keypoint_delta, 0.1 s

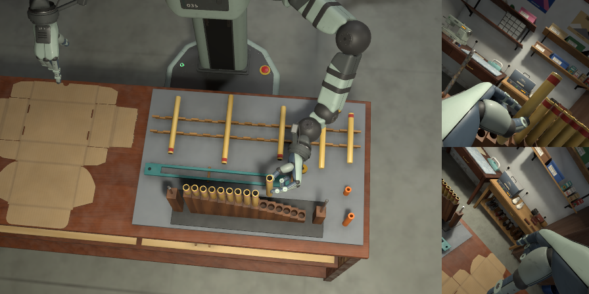R -431 1130 619, 0 100 0, -10 0 -100, 60, tips 13 -11 103, 13 88 104, 5 37 63, -9 34 56. L 65 1448 397, -88 2 -47, -47 3 88, 6, tips 13 -26 104, 13 -51 105, 6 -37 53, -8 -35 47. Base. Camera 1664, -5 94 33, 100 5 0

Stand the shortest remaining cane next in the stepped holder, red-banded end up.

R500500500499500495500500504t500500500i500501500m500500500r500500500 L493505483504496491499497502t501491498i502510497m500500500r500500500 B500500500
